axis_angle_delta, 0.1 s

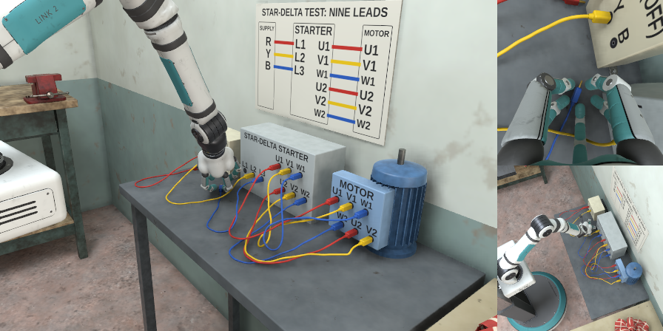R 703 136 36, 47 36 -80, 38 -91 -19, 37, tips 0 -27 146, 25 -8 147, 16 21 146, -16 21 147, -26 -8 146. Base. Camera -56 -674 493, 69 63 -35, 68 -74 0

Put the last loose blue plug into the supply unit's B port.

position: 0.4 0.1 -1.1; rotation: 0.27 -0.27 0.93 1.1; gripper: 3.8; thumb: 0.0 0.0 0.0; index: -0.1 0.0 0.0; middle: 0.0 0.0 0.0; ring: 0.1 -0.1 0.0; little: 0.0 0.0 0.0
base: 0.0 0.0 0.0
